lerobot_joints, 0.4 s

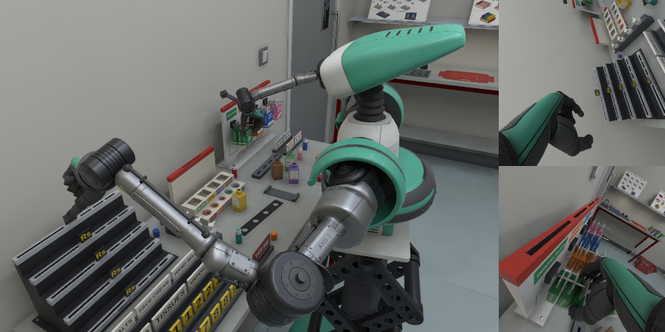R joints 112 63 -122 93 -118 91 -45, 515 -467 1003, 21 -4 -98, -17 -99 1, 52, tips 15 11 124, 21 78 126, 4 78 126, -12 71 122, -27 73 109. L joints 65 78 -29 90 99 -71 -74, 536 452 1250, 64 27 -72, -38 92 1, 24, tips 15 -20 124, 15 -74 126, 6 -43 74, -10 -40 66, -21 -39 59. Torso joints 314. Base. Camera 12 887 1675, 30 -81 -51, -94 -33 -3
{"right_j1.pos": 112.0, "right_j2.pos": 62.6, "right_j3.pos": -121.7, "right_j4.pos": 92.5, "right_j5.pos": -118.1, "right_j6.pos": 90.7, "right_j7.pos": -44.8, "right_grip.pos": 54, "right_thumb_x.pos": 14.8, "right_thumb_y.pos": 11.1, "right_thumb_z.pos": 124.4, "right_index_x.pos": 20.7, "right_index_y.pos": 77.9, "right_index_z.pos": 125.6, "right_middle_x.pos": 3.5, "right_middle_y.pos": 77.7, "right_middle_z.pos": 125.8, "right_ring_x.pos": -12.4, "right_ring_y.pos": 71.1, "right_ring_z.pos": 121.8, "right_little_x.pos": -27.5, "right_little_y.pos": 72.5, "right_little_z.pos": 108.9, "left_j1.pos": 65.4, "left_j2.pos": 78.4, "left_j3.pos": -29.3, "left_j4.pos": 90.0, "left_j5.pos": 99.1, "left_j6.pos": -70.5, "left_j7.pos": -74.2, "left_grip.pos": 25, "left_thumb_x.pos": 14.6, "left_thumb_y.pos": -20.0, "left_thumb_z.pos": 124.1, "left_index_x.pos": 14.9, "left_index_y.pos": -74.1, "left_index_z.pos": 125.7, "left_middle_x.pos": 6.3, "left_middle_y.pos": -43.4, "left_middle_z.pos": 73.8, "left_ring_x.pos": -9.8, "left_ring_y.pos": -40.2, "left_ring_z.pos": 66.1, "left_little_x.pos": -21.5, "left_little_y.pos": -38.7, "left_little_z.pos": 59.3, "t1.pos": 314.3, "forward.pos": 0.0, "left.pos": 0.0, "turn_left.pos": 0.0}

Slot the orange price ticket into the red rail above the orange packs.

{"right_j1.pos": 114.4, "right_j2.pos": 64.1, "right_j3.pos": -120.7, "right_j4.pos": 94.4, "right_j5.pos": -117.8, "right_j6.pos": 93.5, "right_j7.pos": -46.2, "right_grip.pos": 71, "right_thumb_x.pos": 14.8, "right_thumb_y.pos": 6.0, "right_thumb_z.pos": 124.4, "right_index_x.pos": 20.7, "right_index_y.pos": 87.9, "right_index_z.pos": 125.7, "right_middle_x.pos": 3.5, "right_middle_y.pos": 87.7, "right_middle_z.pos": 125.8, "right_ring_x.pos": -12.4, "right_ring_y.pos": 88.3, "right_ring_z.pos": 121.8, "right_little_x.pos": -27.6, "right_little_y.pos": 89.4, "right_little_z.pos": 109.3, "left_j1.pos": 65.4, "left_j2.pos": 78.5, "left_j3.pos": -29.2, "left_j4.pos": 90.1, "left_j5.pos": 99.1, "left_j6.pos": -70.5, "left_j7.pos": -74.3, "left_grip.pos": 25, "left_thumb_x.pos": 14.7, "left_thumb_y.pos": -19.9, "left_thumb_z.pos": 124.2, "left_index_x.pos": 15.3, "left_index_y.pos": -73.8, "left_index_z.pos": 125.0, "left_middle_x.pos": 6.3, "left_middle_y.pos": -44.1, "left_middle_z.pos": 73.5, "left_ring_x.pos": -9.9, "left_ring_y.pos": -40.5, "left_ring_z.pos": 65.5, "left_little_x.pos": -21.3, "left_little_y.pos": -38.6, "left_little_z.pos": 59.3, "t1.pos": 314.3, "forward.pos": 0.1, "left.pos": 0.1, "turn_left.pos": 0.0}
